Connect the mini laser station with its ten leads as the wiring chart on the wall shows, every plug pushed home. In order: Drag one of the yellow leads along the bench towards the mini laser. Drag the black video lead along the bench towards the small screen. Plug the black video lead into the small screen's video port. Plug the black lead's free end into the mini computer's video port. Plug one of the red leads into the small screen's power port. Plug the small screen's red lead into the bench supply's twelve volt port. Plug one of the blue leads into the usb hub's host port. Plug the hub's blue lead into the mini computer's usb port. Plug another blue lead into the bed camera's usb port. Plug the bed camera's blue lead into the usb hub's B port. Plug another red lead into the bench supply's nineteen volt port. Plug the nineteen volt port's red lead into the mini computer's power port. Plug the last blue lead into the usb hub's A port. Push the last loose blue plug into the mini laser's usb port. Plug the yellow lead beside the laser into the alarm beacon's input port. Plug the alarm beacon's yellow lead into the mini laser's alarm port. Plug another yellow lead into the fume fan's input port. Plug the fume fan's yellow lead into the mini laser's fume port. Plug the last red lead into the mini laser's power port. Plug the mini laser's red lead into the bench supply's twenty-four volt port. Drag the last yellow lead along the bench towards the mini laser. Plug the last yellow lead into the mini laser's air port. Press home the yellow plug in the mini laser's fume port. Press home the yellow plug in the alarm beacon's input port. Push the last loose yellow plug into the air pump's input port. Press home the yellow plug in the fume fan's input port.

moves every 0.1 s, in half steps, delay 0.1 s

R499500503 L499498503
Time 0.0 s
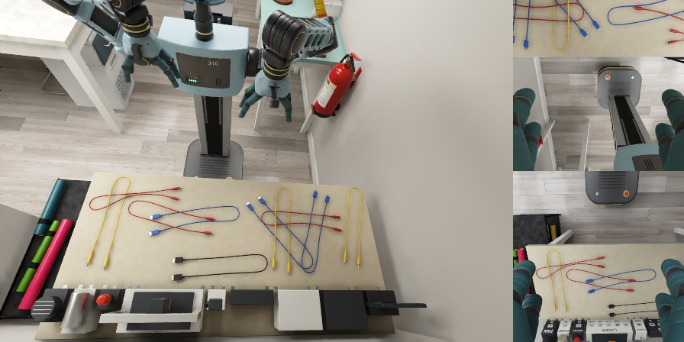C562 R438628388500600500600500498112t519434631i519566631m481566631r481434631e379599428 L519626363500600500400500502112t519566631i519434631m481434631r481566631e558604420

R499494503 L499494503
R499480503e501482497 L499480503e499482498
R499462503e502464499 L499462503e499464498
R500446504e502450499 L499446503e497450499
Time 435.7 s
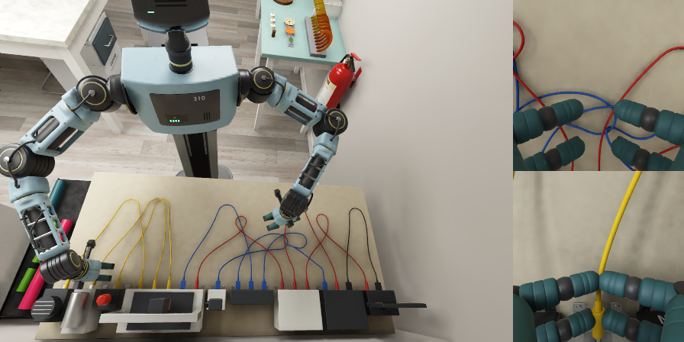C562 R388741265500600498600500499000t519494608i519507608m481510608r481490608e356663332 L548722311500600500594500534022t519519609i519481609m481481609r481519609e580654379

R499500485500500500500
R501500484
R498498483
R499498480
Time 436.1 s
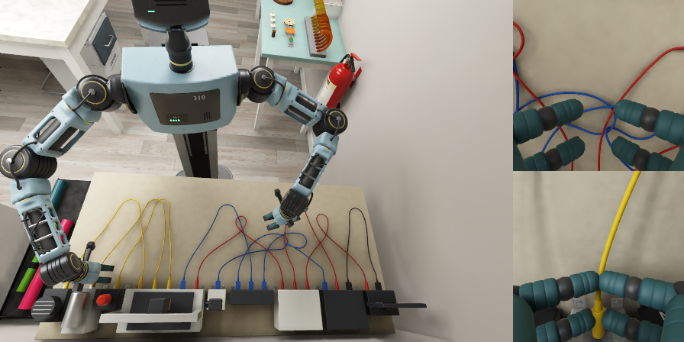C562 R388741264499600498600501499000t519494608i519507608m481510608r481490608e357664331 L548722311500600500594500534022t519519609i519481609m481481609r481519609e580654379

R500498478
R501502502
hold
hold
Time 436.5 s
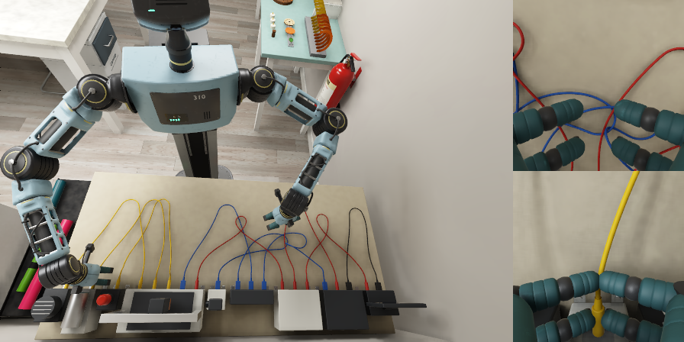C562 R388741262499600498600501499000t519494608i519507608m481510608r481490608e358664330 L548722311500600500594500534022t519519609i519481609m481481609r481519609e580654379

hold
hold
hold
R502498504t500504497i500492495m500493495r500508495
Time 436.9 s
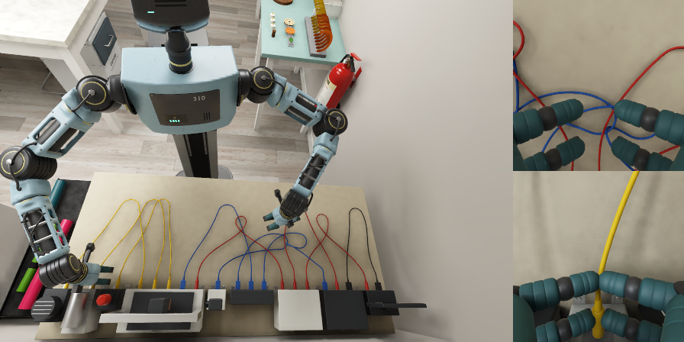C562 R388741262500600498600500499000t519494608i519507608m481509608r481490608e357664330 L548722311500600500594500534022t519519609i519481609m481481609r481519609e580654379

Rt500499499i500498498m500497498r500503498
Rt500493500i500505500m500503500r500498500
Rt500492501i500507501m500505501r500496501
Rt500492501i500508501m500505501r500496501
Rt500496501i500505501
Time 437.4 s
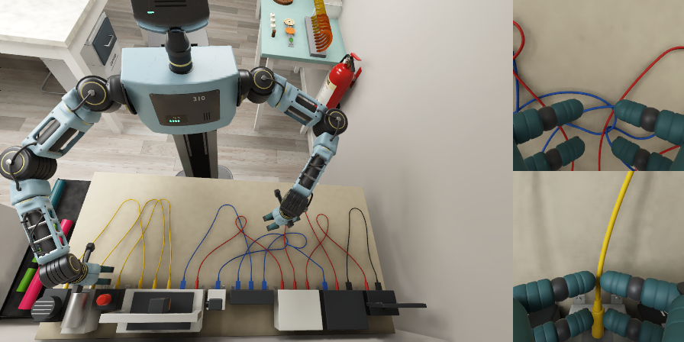C562 R388741263500600498600500499005t519489608i519510608m481512608r481488608e357664331 L548722311500600500594500534022t519519609i519481609m481481609r481519609e580654379

hold
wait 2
Ri500499500
R499500512502500499500
R500504527504500498500
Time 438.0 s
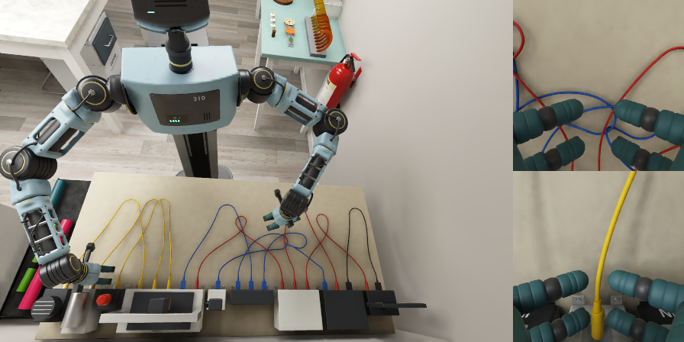C562 R388741263500600498600500499014t519485609i519515609m481515609r481485609e357664331 L548722311500600500594500534022t519519609i519481609m481481609r481519609e580654379

R500506531504500500500
R500504522
R499500512
hold
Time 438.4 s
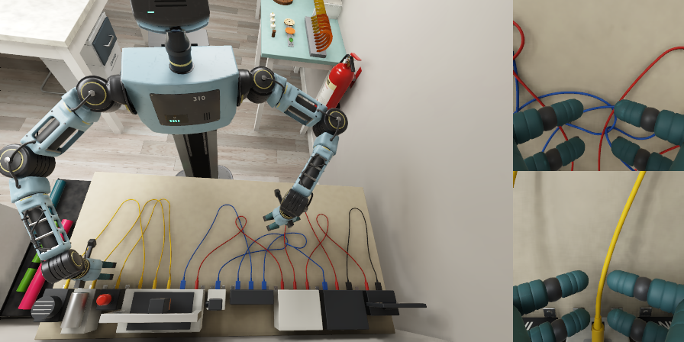C562 R388742267500600500600500499013t519485609i519514609m481515609r481485609e356663332 L548722311500600500594500534022t519519609i519481609m481481609r481519609e580654379

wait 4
R499498503
hold
hold
R499498498
R498498496
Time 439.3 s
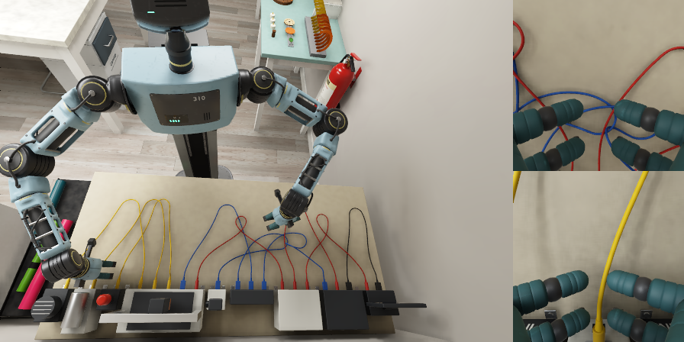C562 R388742267500600500600500499013t519485609i519514609m481515609r481485609e356663332 L548722311500600500594500534022t519519609i519481609m481481609r481519609e580654379

hold
hold
hold
Rt500505500i500495500m500495500r500505500
hold
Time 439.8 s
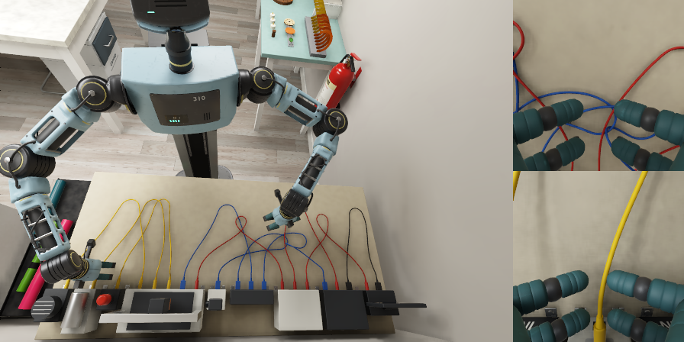C562 R388742266500600500600500499013t519485609i519514609m481515609r481485609e356663332 L548722311500600500594500534022t519519609i519481609m481481609r481519609e580654379

Rt500505500i500495500r500505500
Rt500505500i500495500m500495500r500505500
Rt500505500i500495500m500495500r500505500
Rt500505500i500495500m500501500r500500499
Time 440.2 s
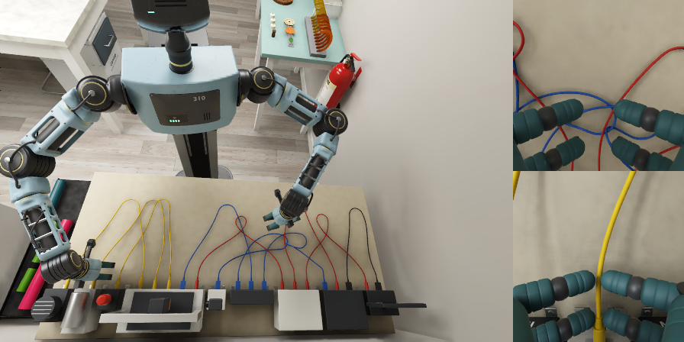C562 R388742266500600500600500499002t519491609i519509609m481510609r481490609e356663332 L548722311500600500594500534022t519519609i519481609m481481609r481519609e580654379

Rt500505499i500495499r500500499
Rt500504499i500499499m500501499
Rt500504496i500494495m500493496r500507496
Rt500507493i500488490m500487492r500512492
Rt500509491i500484487m500484489r500515489
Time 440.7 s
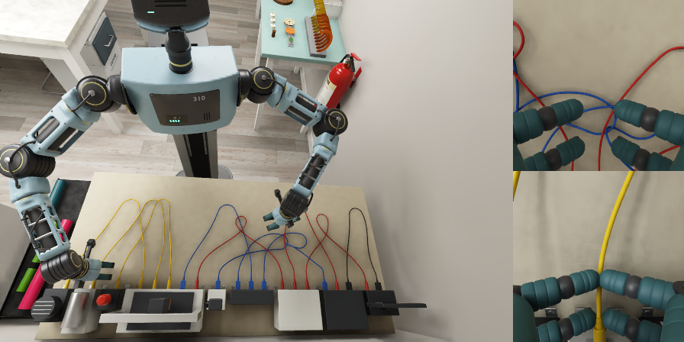C562 R388742266500600500600500499000t519494610i519508610m481510609r481491609e356663332 L548722311500600500594500534022t519519609i519481609m481481609r481519609e580654379

Rr500514489
R500498500i500486488
R499498498
R500498496
R501498493
R500498491
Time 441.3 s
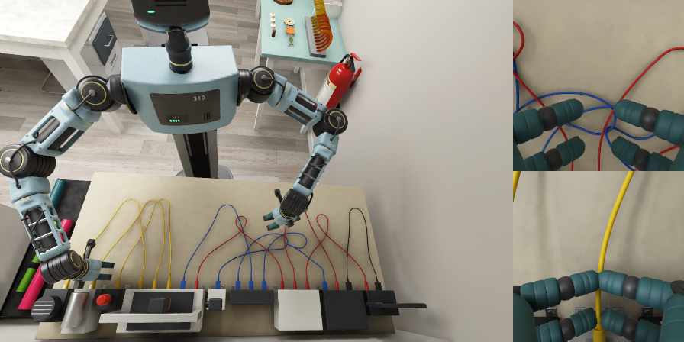C562 R388742266500600500600501499000t519495609i519506609m481508609r481492609e356664332 L548722311500600500594500534022t519519609i519481609m481481609r481519609e580654379

R501498488
R500498487
hold
hold
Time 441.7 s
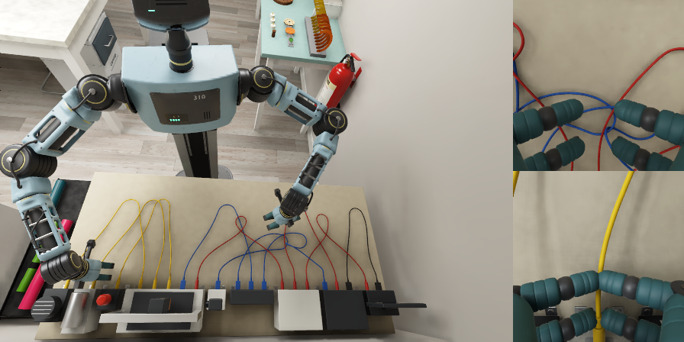C562 R388742266499600500600501499000t519495609i519506609m481508609r481492609e357664331 L548722311500600500594500534022t519519609i519481609m481481609r481519609e580654379

R498500487
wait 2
R498498496i500487489m500487489
R499498503t500503496i500492493m500491493r500509493
R500498504t500495499i500503498m500501498r500499498
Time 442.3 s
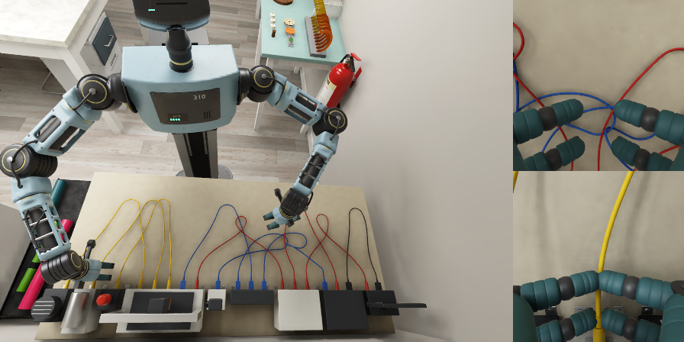C562 R388742266499600500600501499000t519495609i519506609m481508609r481492609e357664331 L548722311500600500594500534022t519519609i519481609m481481609r481519609e580654379

R500492504t500489500i500510500m500508500r500492500
R499462507t500489501i500512500m500509500r500491500
R492432511t500491501i500510501m500509501r500491501
R456422510t500497501i500505501m500504501r500496501
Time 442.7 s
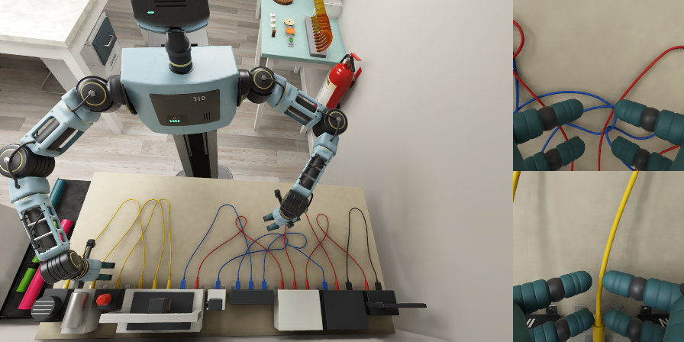C562 R388740266500600500600500499011t519486608i519513609m481514609r481486609e355663332 L548722311500600500594500534022t519519609i519481609m481481609r481519609e580654379

R417440507502498499500i500501500m500501500r500499500
R392488502t500501500
R394540498m500499500
R428568498
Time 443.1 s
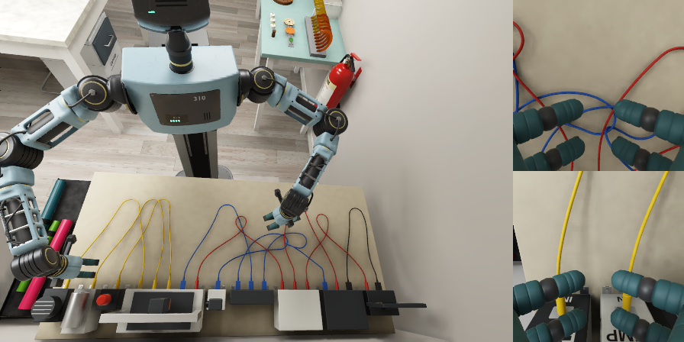C562 R374731267500600500600500500019t519483609i519517609m481518609r481482609e349658337 L548722311500600500594500534022t519519609i519481609m481481609r481519609e580654379

R464570500500500500500
R490548503
hold
hold
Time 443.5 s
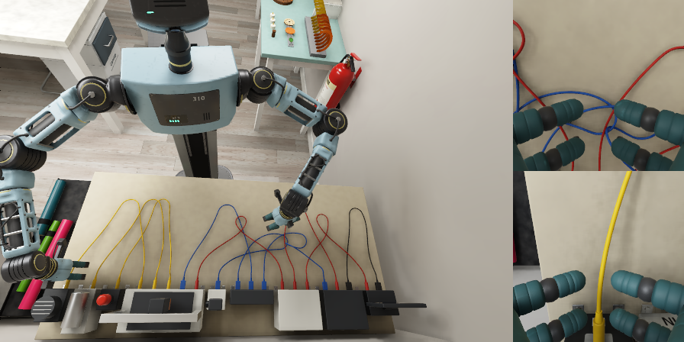C562 R367741266501600501600499500018t519483609i519517609m481517609r481483609e351661337 L548722311500600500594500534022t519519609i519481609m481481609r481519609e580654379

hold
hold
Rt500505500i500495500m500495500r500505500
hold
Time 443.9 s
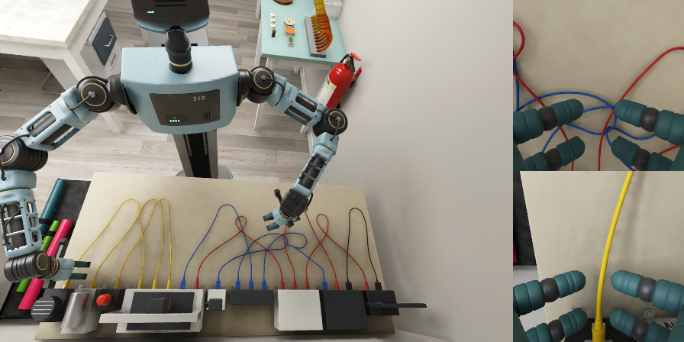C562 R367742267500600501600500500018t519483609i519517609m481517609r481483609e351661337 L548722311500600500594500534022t519519609i519481609m481481609r481519609e580654379

Rt500505500m500495500r500505500
Rt500505500i500495500m500495500r500505500
Rt500505500i500495500m500495500r500505500
Rt500505500i500495500m500495500r500505500
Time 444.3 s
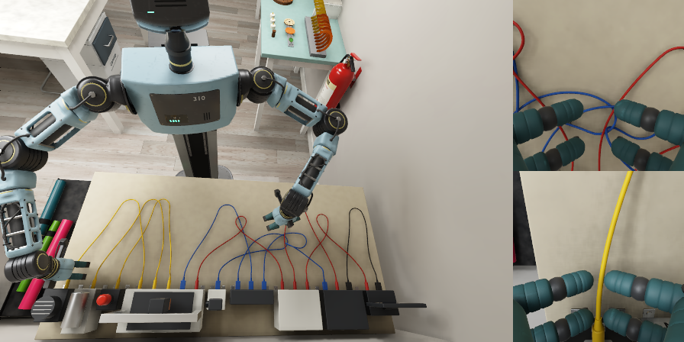C562 R367742267500600501600500500004t519490609i519511609m481510609r481489609e351661337 L548722311500600500594500534022t519519609i519481609m481481609r481519609e580654379

Rt500505500i500495500m500495500r500503500
Rt500505500i500495500m500500499r500499500
Rt500506499m500501499
Rt500503497i500496497m500496497r500504497
Rt500506494i500491492m500489493r500511493
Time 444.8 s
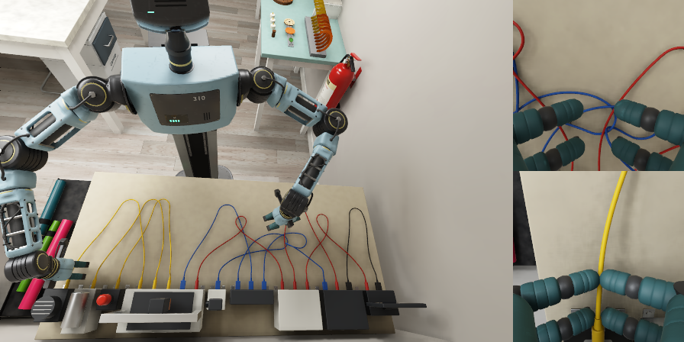C562 R367742267500600501600500500000t519494611i519509611m481510610r481489610e351661337 L548722311500600500594500534022t519519609i519481609m481481609r481519609e580654379

Rt500509491i500486487m500485489r500515489
Ri500485487m500485488r500515488
Ri500486489
hold
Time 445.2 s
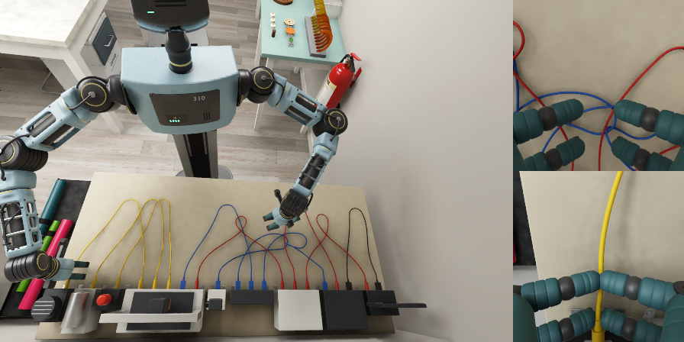C562 R367742267500600501600500500000t519495608i519507609m481508609r481491609e351661337 L548722311500600500594500534022t519519609i519481609m481481609r481519609e580654379

R499498498
R500498496
R498498492
R499498489
R500498487
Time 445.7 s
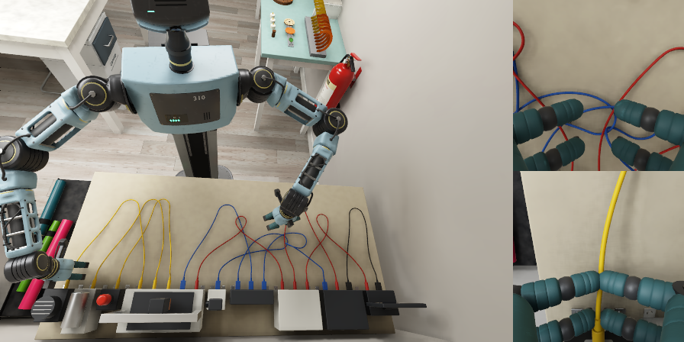C562 R367742266500600501600500500000t519495608i519507609m481508609r481491609e351661336 L548722311500600500594500534022t519519609i519481609m481481609r481519609e580654379

R502498486
R500498487
hold
hold
R500498496m500486489r500514489 L498490532t500504500i500496500m500496500r500504500
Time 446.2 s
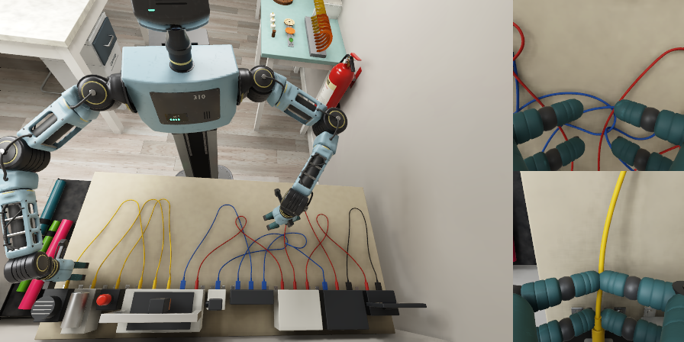C562 R367742266500600501600500500000t519495608i519507609m481508609r481491609e352662335 L548722311500600500594500534022t519519609i519481609m481481609r481519609e580654379

R499498503t500502496i500493493m500492493r500508493 L498478570
R500498504t500491500i500506498m500505498r500496498 L499464612
R501492502t500484501i500515500m500514500r500487500 L496458633
R500464504t500483502i500517502m500516501r500485501 L495458631
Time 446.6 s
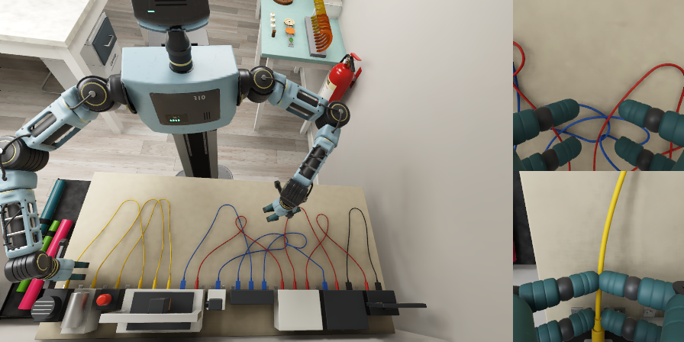C562 R367743266500600500600500500002t519491608i519509607m481509608r481490608e351661336 L548718324501600499594500534030t519523609i519477609m481477609r481522609e585649393

R503432514t500488501m500513501r500487501 L497466613
R518408538t500495500i500506501m500506500r500494500 L498478574
R539402561m500502500
R562416586 L500496513
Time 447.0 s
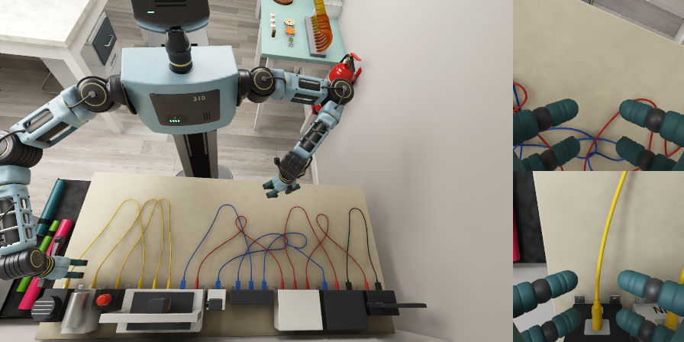C562 R369731270500600500600500500030t519476609i519523609m481523609r481476609e345655341 L547713341501600499594500534030t519523609i519477609m481477609r481523609e586643406

R579436602r500501500 L502500504503500501500
R588452613502500499500
R593460617
R591462618 L499498503
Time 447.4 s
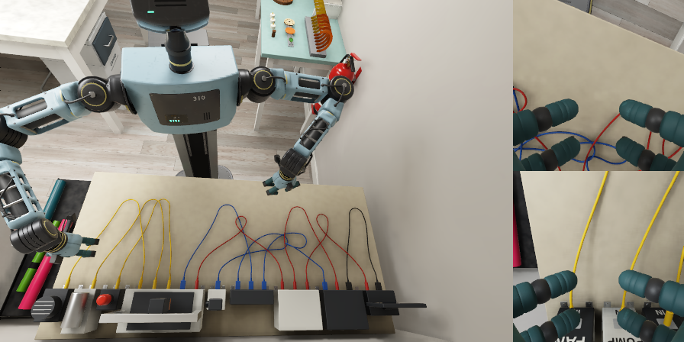C562 R380721284500600499600500500030t519476609i519523609m481523609r481477609e340648348 L547713342500600500594500534030t519523609i519477609m481477609r481523609e586643406

R589464614
R579468602
R565474582
R541484551
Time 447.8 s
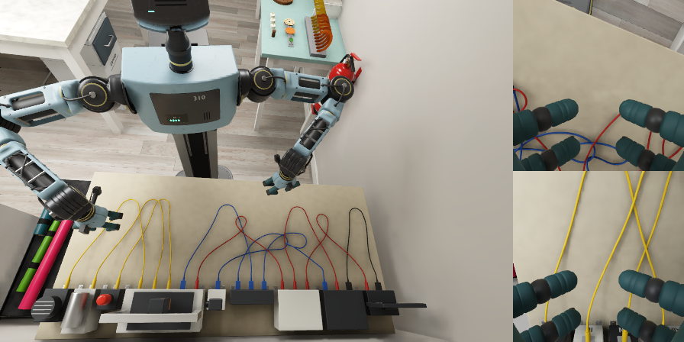C562 R395714304499600499600501500030t519476609i519523609m481523609r481477609e338644352 L547712342500600500594500534030t519523609i519477609m481477609r481523609e586643406

R519494526
hold
hold
R499500503499500498500
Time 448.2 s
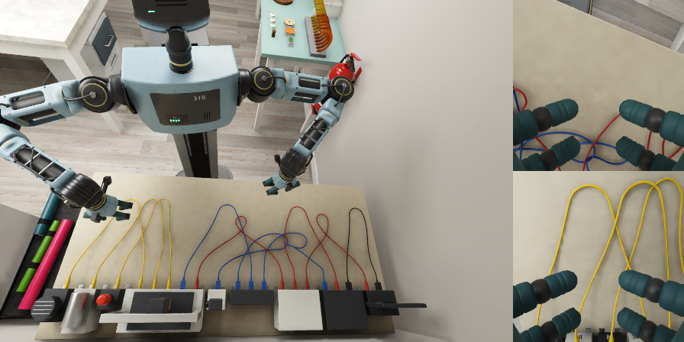C562 R400712310500600500600500500030t519476609i519523609m481523609r481477609e338644352 L547712342500600500594500534030t519523609i519477609m481477609r481523609e586643406

hold
hold
hold
hold
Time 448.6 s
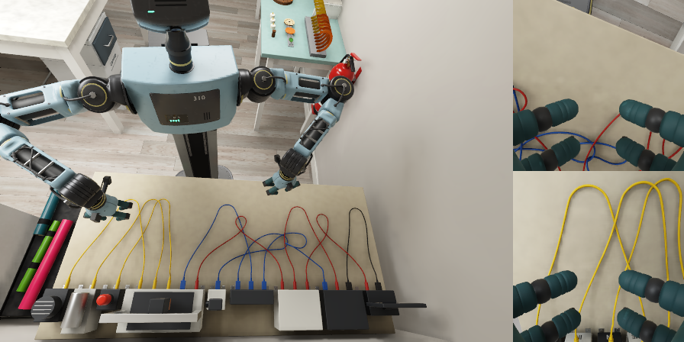C562 R400712310501600500600499500030t519476609i519523609m481523609r481477609e338644353 L547712342500600500594500534030t519523609i519477609m481477609r481523609e586643406

hold
hold
hold
hold
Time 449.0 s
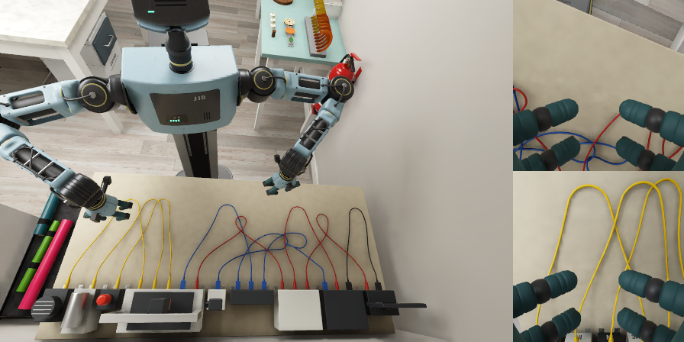C562 R400712310501600500600499500030t519476609i519523609m481523609r481477609e338644353 L547712342500600500594500534030t519523609i519477609m481477609r481523609e586643406

hold
hold
hold
hold
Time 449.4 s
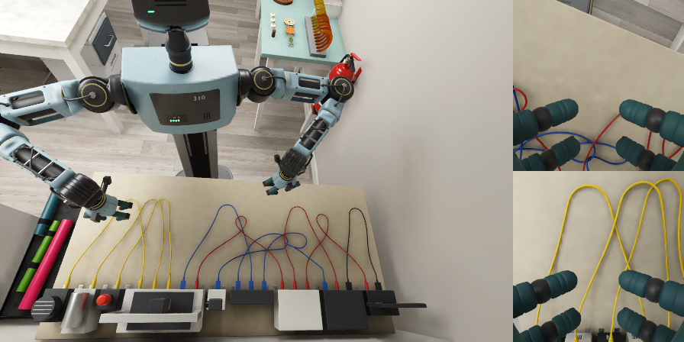C562 R400712310501600500600499500030t519476609i519523609m481523609r481477609e338644353 L547712342500600500594500534030t519523609i519477609m481477609r481523609e586643406

done
